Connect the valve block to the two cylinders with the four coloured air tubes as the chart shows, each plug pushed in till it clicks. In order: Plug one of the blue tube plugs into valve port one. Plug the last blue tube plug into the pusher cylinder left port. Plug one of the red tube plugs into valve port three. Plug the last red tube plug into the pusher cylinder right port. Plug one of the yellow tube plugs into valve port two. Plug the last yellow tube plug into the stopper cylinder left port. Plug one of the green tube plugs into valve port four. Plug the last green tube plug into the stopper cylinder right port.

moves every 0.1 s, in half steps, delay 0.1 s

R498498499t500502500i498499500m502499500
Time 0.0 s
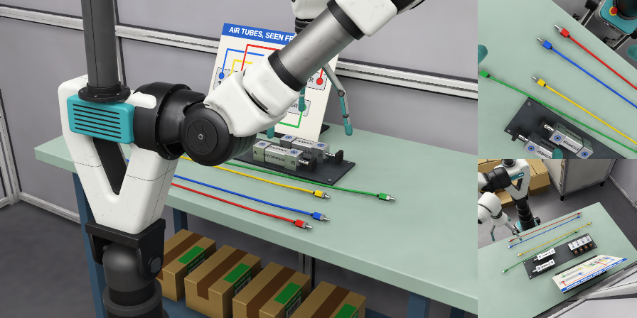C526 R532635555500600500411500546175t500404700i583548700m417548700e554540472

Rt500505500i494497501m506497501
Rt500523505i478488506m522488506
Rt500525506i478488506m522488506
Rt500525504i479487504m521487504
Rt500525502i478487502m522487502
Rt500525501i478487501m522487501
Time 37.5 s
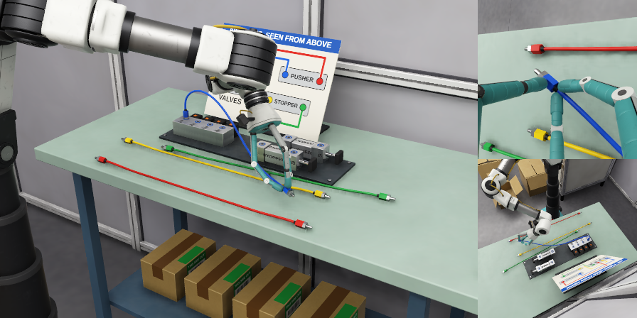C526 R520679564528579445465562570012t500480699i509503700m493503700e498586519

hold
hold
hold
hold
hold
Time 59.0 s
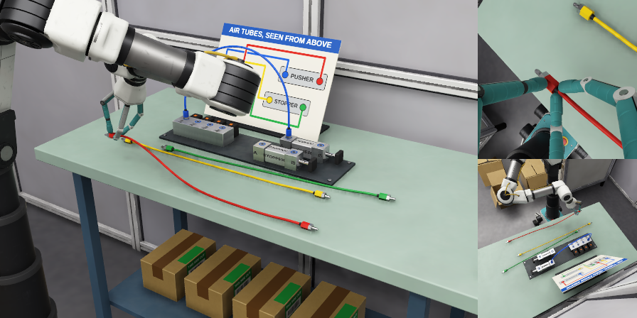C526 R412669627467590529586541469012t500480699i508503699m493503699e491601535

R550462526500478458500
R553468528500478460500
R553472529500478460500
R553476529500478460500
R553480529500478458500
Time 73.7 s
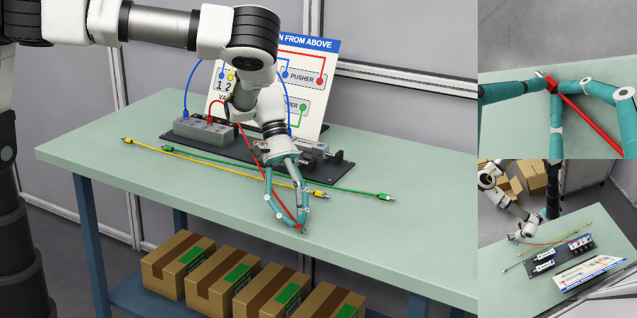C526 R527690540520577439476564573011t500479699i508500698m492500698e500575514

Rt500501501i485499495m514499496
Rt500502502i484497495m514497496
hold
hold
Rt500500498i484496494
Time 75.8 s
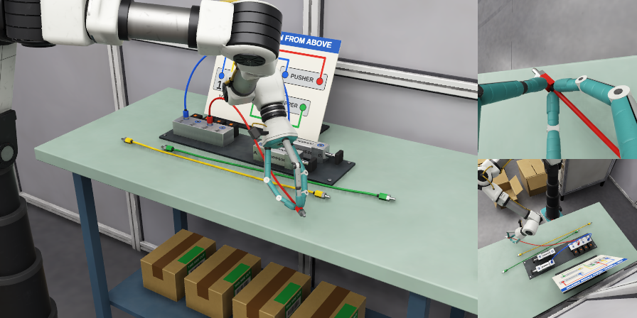C526 R526679543521577439476564573011t500479698i507498699m492498699e501571511

hold
R499484504507500502500
R502470512516500505500
R508450525528502508500
R516438537537502510500
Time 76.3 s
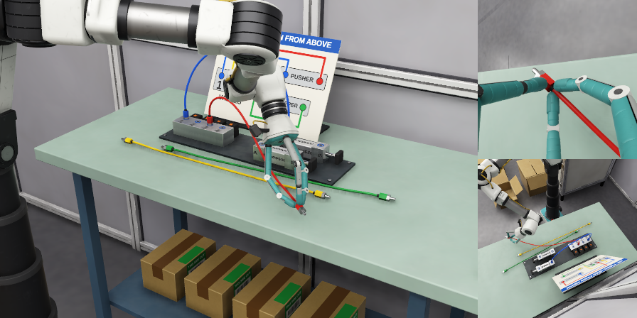C526 R526677545519580444474559576011t500479698i507498699m492498699e500569506

R522436550542502512500
R526438557543502512500
R529446564543502512500
R532452568543502512500
R530460570544500513500
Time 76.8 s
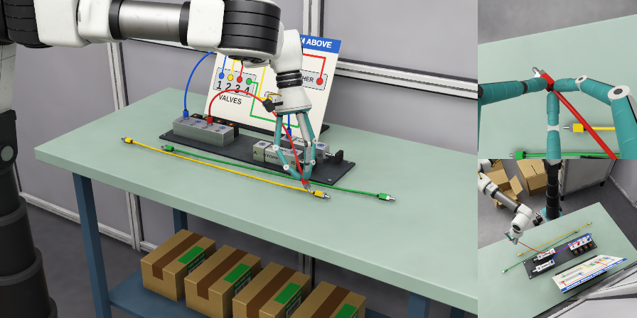C526 R531665559510595472472530591011t500479698i507498699m492498699e498565495

R532466570544502513500
R530470570543502512500
R531474572543502512500e501492497
R530480575543502512500e501492504
R530484575545502511500e503494510
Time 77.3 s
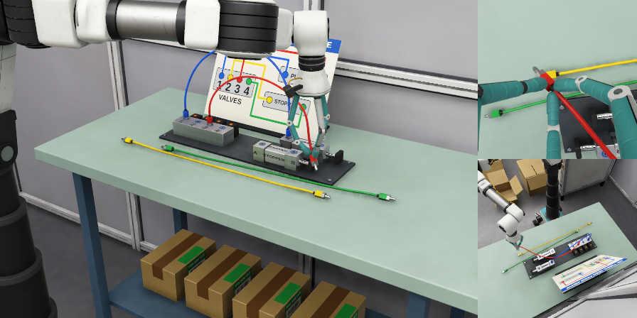C526 R538659577500600505472496596011t500479698i507498699m492498699e498563493

R528488575545502511500
R528494575545500511500
R524498576543500512500
R524500578543502512500
R523504579543502512500
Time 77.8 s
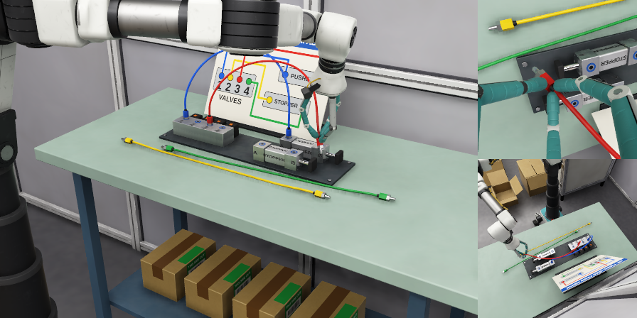C526 R544658597491592537475462589011t500479698i507497699m492498699e499564498

R518508578545502511500
R513516574545502511500
R508520567545504511500
R503522556543502512500
R498520540539502511500
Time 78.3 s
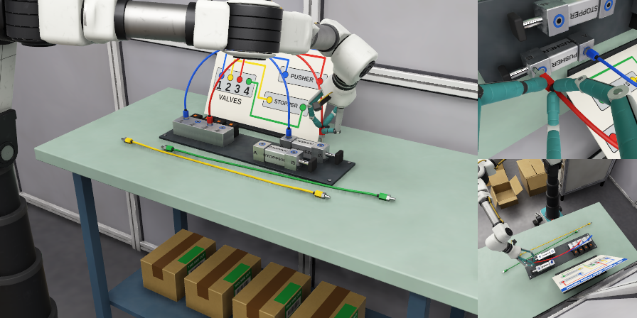C526 R548660615484573566481432571011t500479698i507497699m492498699e500571507

R496516526528502508500
R494510514516502503500
R494504506
hold
hold
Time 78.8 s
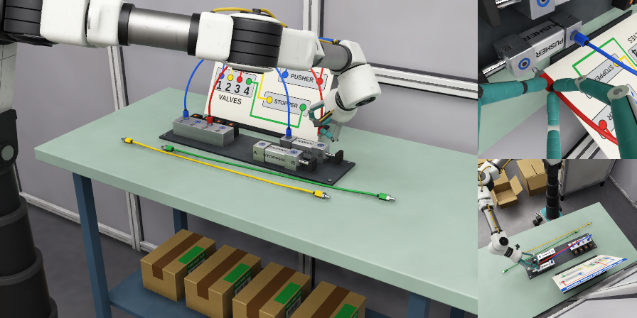C526 R548663621481561577485421559011t500479698i507497699m492498699e500576510

hold
hold
hold
R494494500
hold
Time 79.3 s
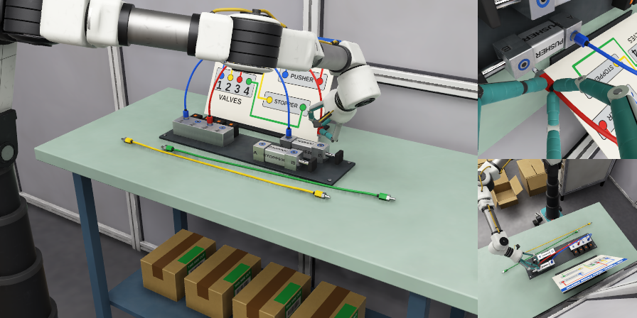C526 R548663621481561577485421559011t500479698i507497699m492498699e500576510

R494494500
hold
R496494499
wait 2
R498500494
R503504491e499522511
R503510491e497526509
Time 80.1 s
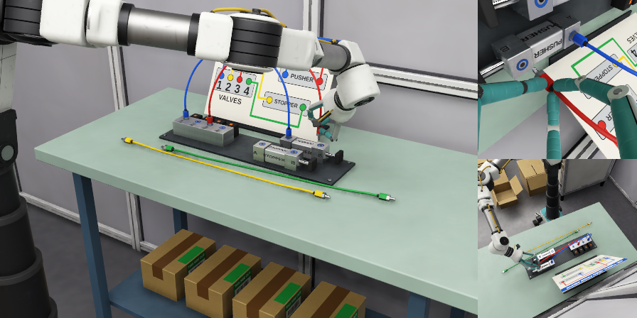C526 R548663621481561577485421559011t500479698i507497699m492498699e500576510

R502512493
R499510496
R497506499
R496506499
R495504497497500499500
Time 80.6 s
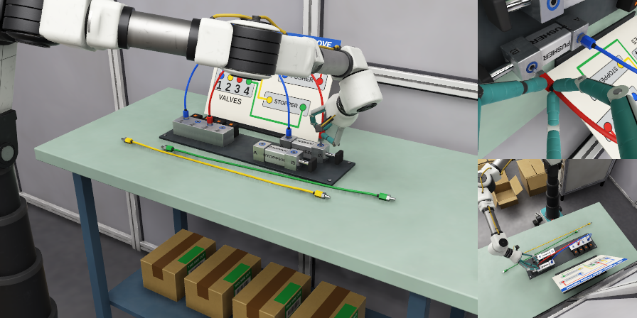C526 R549666620481561577485421559011t500479698i507497699m492498699e499579511

R494502500486500496500e501506510
R490496503470500492500
R491494505462500491500
R494492506459500490500
R497494503470500492500
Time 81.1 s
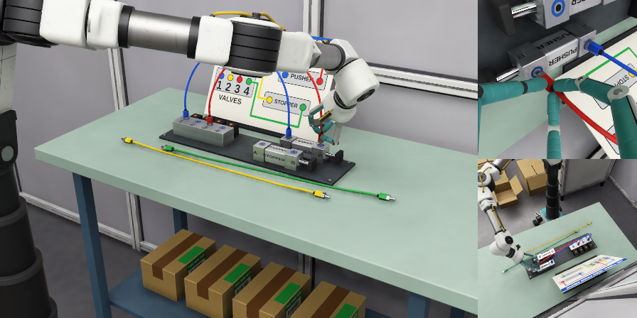C526 R548667620484574565482433572011t500480698i507497699m492499699e500575513

hold
hold
hold
hold
hold
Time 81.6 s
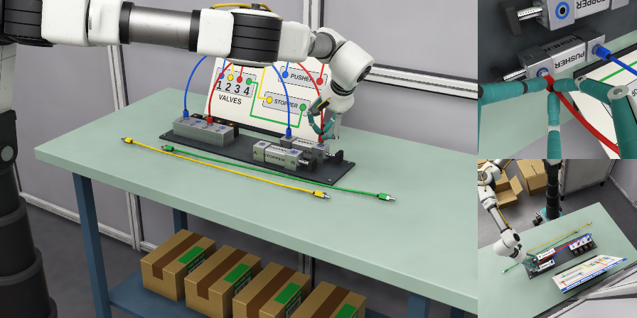C526 R549667620486580558480440578011t500480698i507497699m492499699e500574514

hold
R496498499
hold
hold
hold
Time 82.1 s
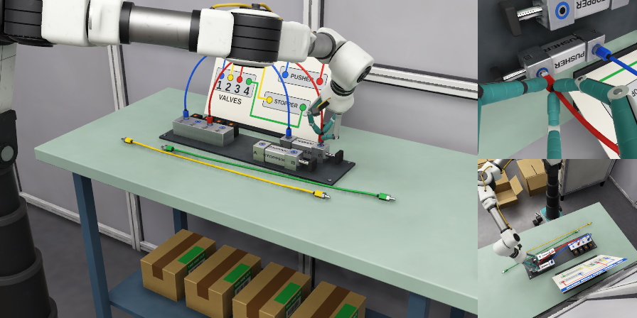C526 R549667620485580558480440578011t500480698i507497699m492499699e500574514

R496500499
R497504499
R497510499
R495516497
R495518497
R495520497t500501501
R497524497i484493493
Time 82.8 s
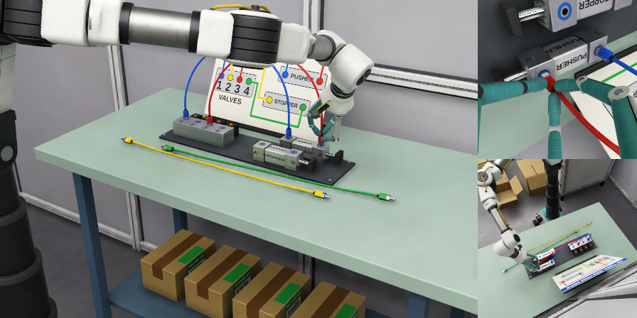C526 R549669620486580558480440578011t500480698i507499699m492501699e500575515

R497528497i484491493m515495494
R496530495497500499500m515493494
R496528495
R496528493i484491494m515495495
R498526492
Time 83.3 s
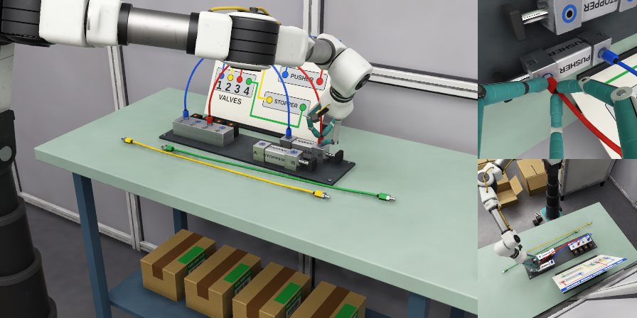C526 R548671619486580559480439577011t500481699i507503699m492504699e500577515

R498526492
R498522492
R497510497
R496500501
R497492503
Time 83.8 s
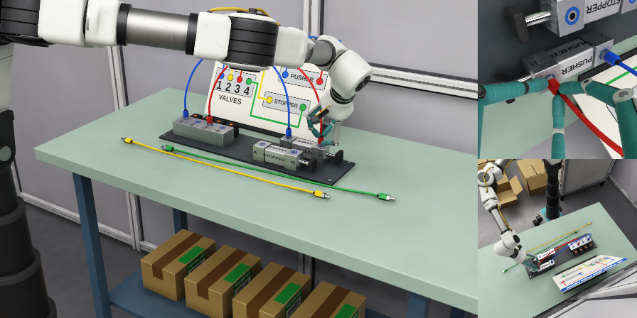C526 R549671619486580559480439577012t500481699i507504699m492506700e500577515

R497490503
R496492501i484492494m515496495
Ri484494494m515498495
hold
hold
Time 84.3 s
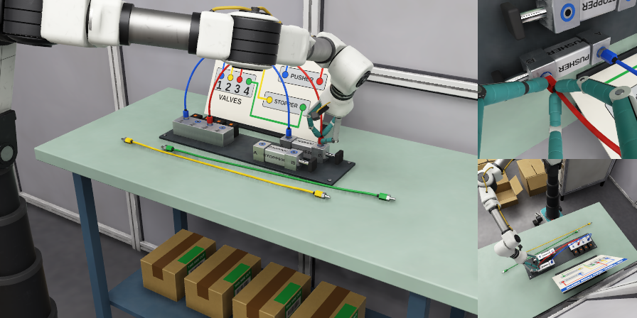C526 R549670620486580558480440578010t500481699i507500699m492501699e500576515

Ri484494494
hold
Ri507504500m495503500
Ri510506500m492505500
Ri509505498m489506499
R496494499i505504500m495503500
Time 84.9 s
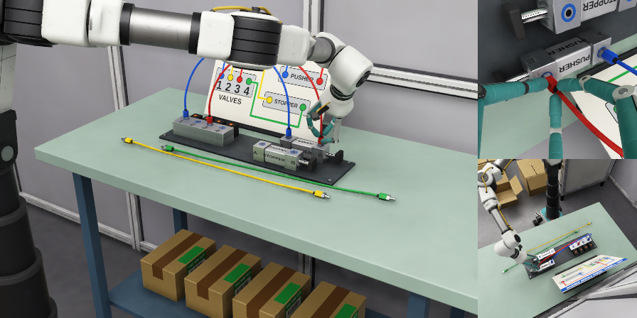C526 R549670620486580558480441578019t500481699i514504699m487505699e500576515

Ri498502500m502500500
Ri496501501m505499501
Ri496500501
Rm502500500
hold
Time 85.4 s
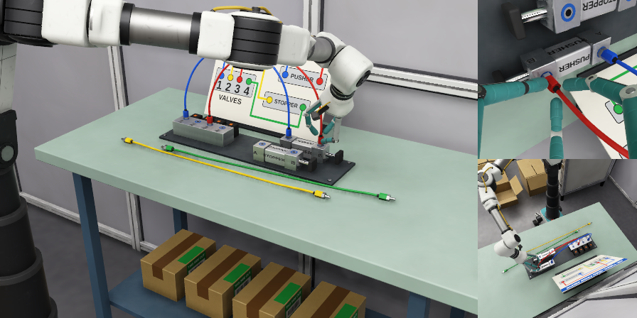C526 R549670620486580558480441578018t500481699i512506700m488506699e500576514

Ri499500500
hold
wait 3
R493494490
R488490476
R479484454497506503500
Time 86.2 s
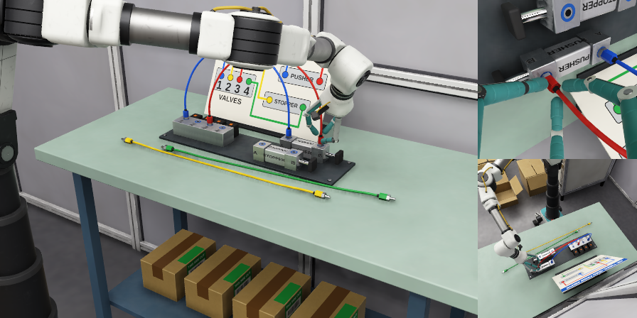C526 R548670619486580558480441578018t500481699i512506699m488506699e500575512

R468480439494514508500
R452474433490524516500m501500500
R437474438486530521500
R422474451484534524500
R414476466482534524500
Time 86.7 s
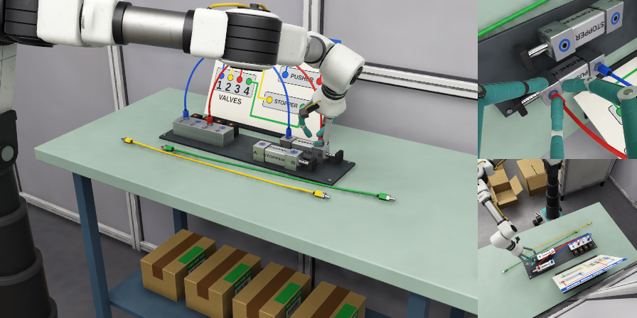C526 R540666606487583554498445584018t500481699i512506699m488506699e498569495

R409478482482536524500
R406480494482536524500
R405484505482536524500
R406486513482536524500
R406488521482536524500
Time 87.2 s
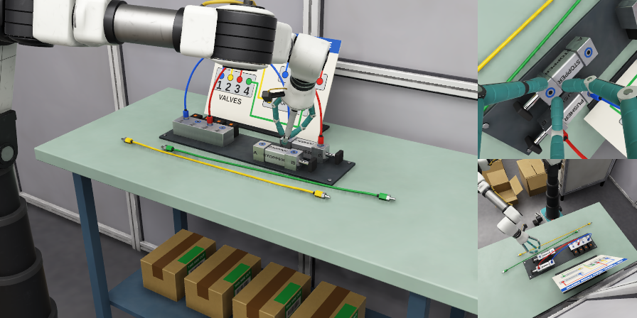C526 R520662603485587547531459586018t500481699i512506699m489506699e497567489

R408488527482536524500e508494518
R407490531482536524500e508496525
R410488534484536524500
R410492534484536524500
R411494536484536524500
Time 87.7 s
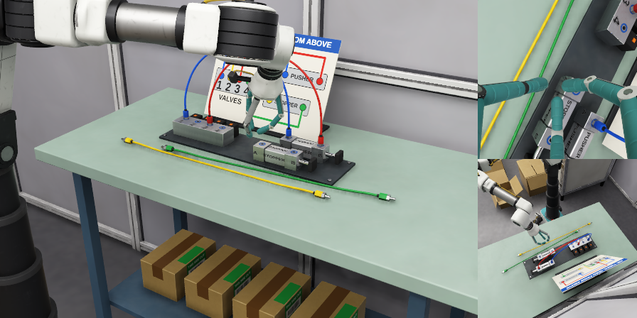C526 R499661609481590540560479577018t500481699i512506699m489506699e498567494

R412494540482536524500
R414496541482536524500
R414496541482536524500
R415498543484536524500
R415500543484536524500
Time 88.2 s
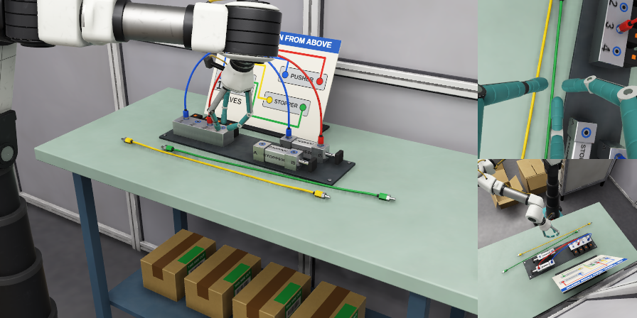C526 R482660616475591534579499561018t500481699i512506699m489506699e500569503

R416502545484536524500e505506555
R416502545482536524500
R418502547482536524500
R418506545482536524500
R418508547484536524500
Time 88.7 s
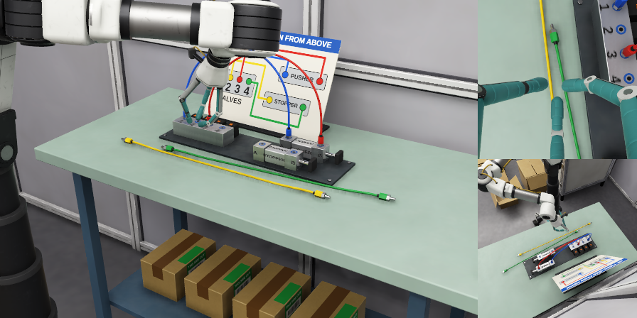C526 R462661628466589530592524532018t500481699i512506699m489506699e501572520

R418508547484536524500
R421510548484538524500e493514559
R421514548484538524500
R421518548484536524500
R422522545484536524500
